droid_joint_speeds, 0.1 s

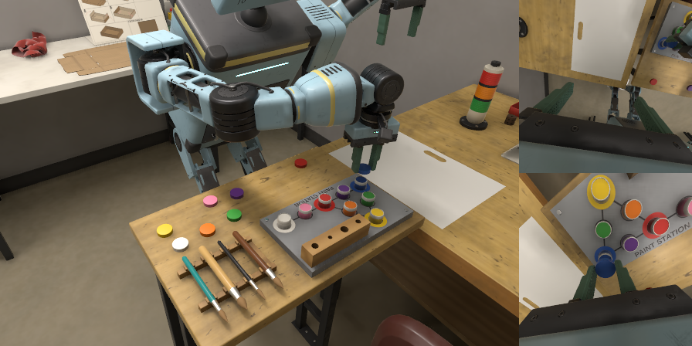R joints 124 0 -86 75 -88 96 -86, 515 61 82, 0 -1 -100, -34 -94 1, 34. L joints 8 126 60 111 134 -103 52, 367 285 316, 0 0 -100, 0 -100 0, 110. Torso joints 358. Base. Camera 990 -563 610, -67 45 -59, 56 83 0

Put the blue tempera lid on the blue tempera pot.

[-0.14, 0.02, -0.09, 0.04, -0.10, -0.12, 0.01, 0.78, 0.00, 0.01, 0.00, -0.01, 0.00, 0.00, 0.00, 0.00, 0.000, 0.000, 0.000, 0.00]
